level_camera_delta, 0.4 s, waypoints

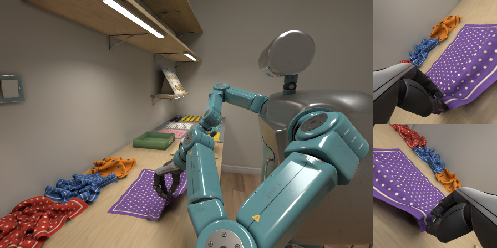R 12 347 803, -1 100 0, -100 -1 7, 0, tips 16 42 122, 21 56 124, 4 57 124. L -57 360 543, 0 100 0, 93 1 -37, 0, tips 15 -43 123, 21 -55 125, 4 -53 124. Base. Camera 1220, 0 22 98, 100 -1 0

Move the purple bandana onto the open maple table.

R543542491498500490501t500505498i500495498m500499500 L536535493498500490500t501492497i500508497m500502499 B500499500
